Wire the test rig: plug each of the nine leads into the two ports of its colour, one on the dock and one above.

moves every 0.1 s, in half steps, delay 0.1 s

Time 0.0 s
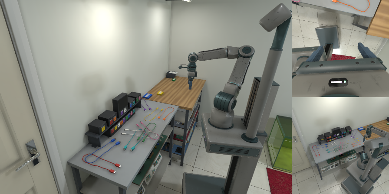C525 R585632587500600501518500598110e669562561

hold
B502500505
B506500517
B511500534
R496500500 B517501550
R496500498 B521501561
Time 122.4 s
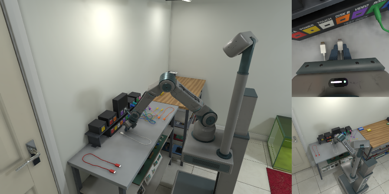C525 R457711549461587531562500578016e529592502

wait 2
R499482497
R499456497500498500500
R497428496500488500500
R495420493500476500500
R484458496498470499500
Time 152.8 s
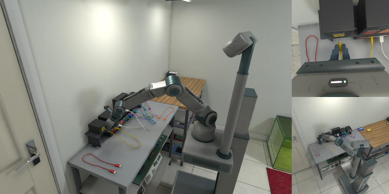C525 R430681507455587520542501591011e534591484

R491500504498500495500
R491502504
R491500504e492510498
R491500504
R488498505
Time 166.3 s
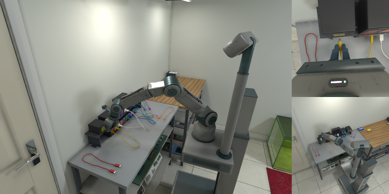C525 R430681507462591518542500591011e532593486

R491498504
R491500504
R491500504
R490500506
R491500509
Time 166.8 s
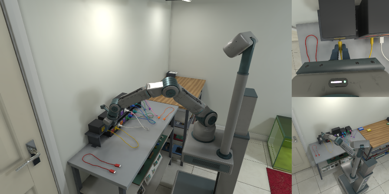C525 R427681508462591518542500591011e530594487

R489500508499500502500
R486500508
R484500509
R481500510
R477500512
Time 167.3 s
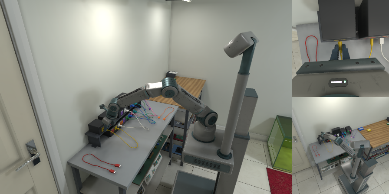C525 R426681508464592517542500591011e529596488

R474500513
R477500512
R474500513
R496502503501500503500
hold
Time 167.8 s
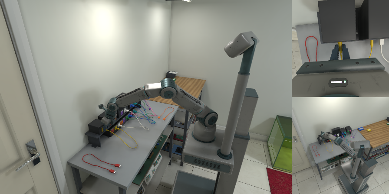C525 R425681509464592516542500591011e528596489

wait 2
R496500503
hold
R496498503503500504511
R499498502
R507494499
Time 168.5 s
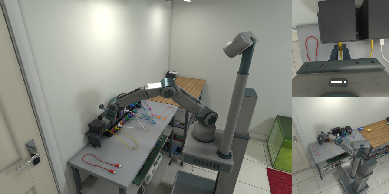C525 R425681509463591517542500591022e529596488

R516472493
R523452488499494502503
R529442477499476502500
R529450468500458500503
R525476463500446500500
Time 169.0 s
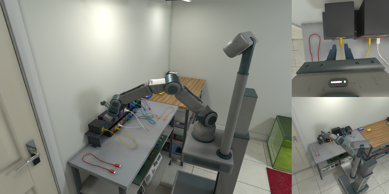C525 R430671505460591512531501595028e537586491

R520500461500438500500
R516512463500436500500
R517516466500436500500
R517518466500434500500
R518520467498434499500
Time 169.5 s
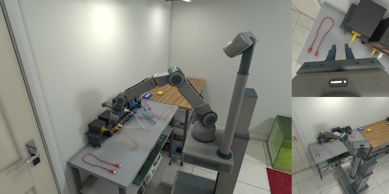C525 R435672495460591489474500597028e539582504

R518520467498436499500
R516520468500436500500
R517518466500434500500
R517520468500434500500
R517520468500436500500e473528519
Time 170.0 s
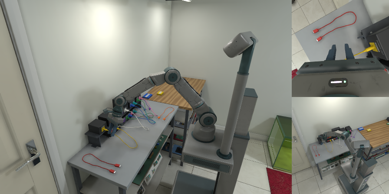C525 R440678486474591468423500564028e534587515

R517520468500436500500e470532513
R518520467500434500500e468534512
R517520468500434500500
R517520468500436500500
R517522468500436500500
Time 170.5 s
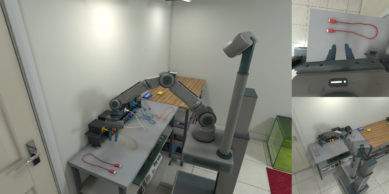C525 R445683477497591459400500509028e525596518

R517520468500436500500
R517520468500436500500
R517520468500436500500
R516522468500436500500
R515522469500436500500
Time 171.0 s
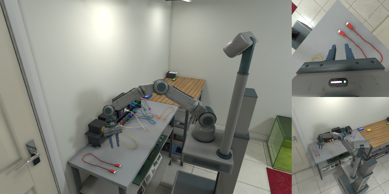C525 R449689469520591465413500451028e516609514

R514522467500436500500
R515522465500436500500
R510526462500438500500
R494530460500446500500
R484532464500458500500
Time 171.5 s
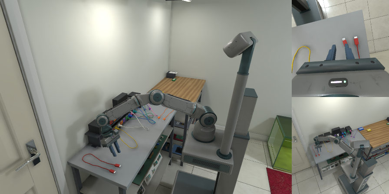C525 R452695460537591482455501411028e509625500

R489538478500476500500
R499536490
R500520500
hold
hold
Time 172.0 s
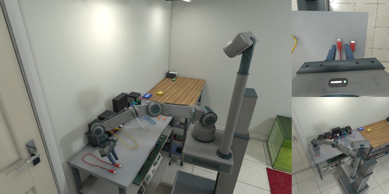C525 R450703455539591488469501405028e508634495

R503514504499498502500
R503528506499496502500
R503532506
R503530504
R502524501
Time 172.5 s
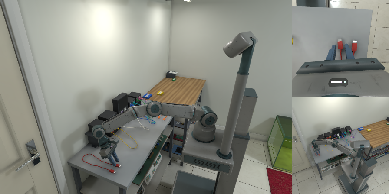C525 R451708456539592488471500404028e507635496

R500516500
R500508500
hold
hold
R500502500500500500472
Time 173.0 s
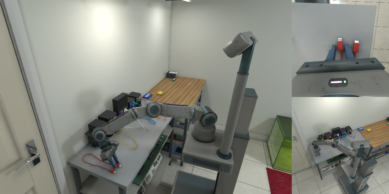C525 R451711456538592488471500404028e507636496

hold
hold
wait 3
R502476501
R504450502500502500500
R511422504500514500500
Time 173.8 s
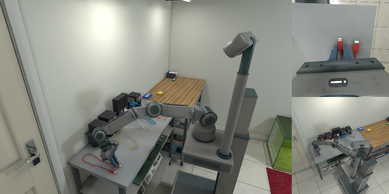C525 R451708456538592488471500404016e508632497

R521412507500528500500
R524414511500544500500
R525426514500556500500
R520442522498562499500
R514452533498562499500e547420542
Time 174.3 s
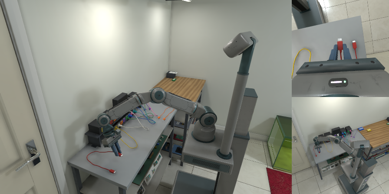C525 R456687459531592475438500421016e517608509

R509464542501562498500
R507472545501562498500
R506480551500562500500
R503484557500562500500
R500488555500560500500
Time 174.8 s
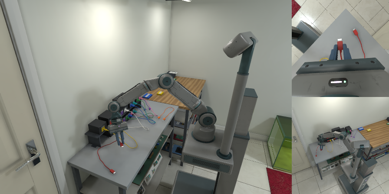C525 R459679471512591462405500469016e530591518

R499492556500560500500
R499496556500562500500
R499498556501562498500
R497498555501562498500
R496500557502562501500
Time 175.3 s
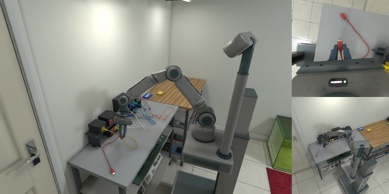C525 R458678486490591461403500526016e541581521

R498502558502562501500
R496502557500560500500
R494504556500560500500
R494504556501562498500
R494508556503562499500
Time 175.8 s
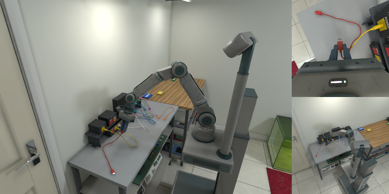C525 R457678502470591473434500575016e548576518

R492510555502562501500
R491514554500562500500
R489516553500562500500
R485522551501562498500
R481530547501562498500
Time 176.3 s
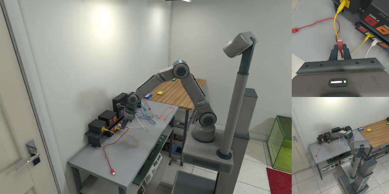C525 R454682516460592494486500599016e547576510

R474542543502562501500e457532437
R469552540502560501500e445546433
R464560537500550500500
R460562535500538500500
R465554526500520500500
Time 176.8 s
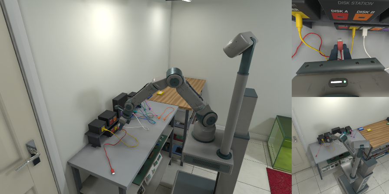C525 R446695527463592515537500593016e533589497

R474540513500508500500
R487520507
R496506503
hold
hold
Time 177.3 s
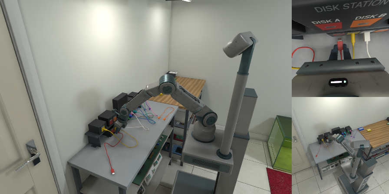C525 R442702530464592517543500590016e528594497

R500500500
R497500501
R493500501
R492502502
R491500504
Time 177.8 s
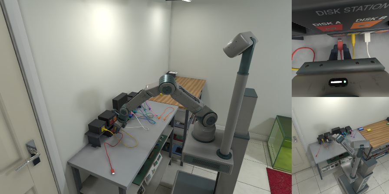C525 R441702530464592517543500591016e528594497

R491500504499500502500
R491500504
R490500506
R488500505
R488500505
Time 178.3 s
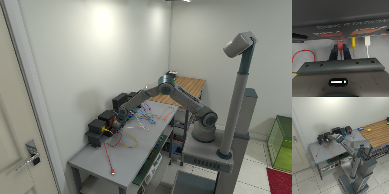C525 R438702532464592517543500590016e526596499

R485500506
R483500506
R482500508
R482500508
R479500509
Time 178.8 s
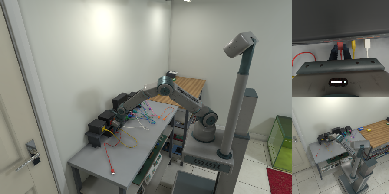C525 R437702532465592516543500590016e525597499

R475500512
R497504501500500500500
R497502501503500504500
hold
hold
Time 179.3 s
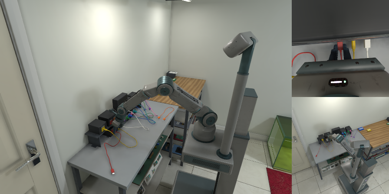C525 R437702532465592517543500591016e525597499

hold
hold
R496500503501500503511
R500496500
R508476498
R521454491500498500500
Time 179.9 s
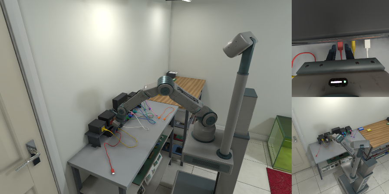C525 R437701532464592517543500591027e527595499

R533430477499488502500
R540420465501476503500
R543426451501458503500
R541442438501444503500
R530460430501438503500
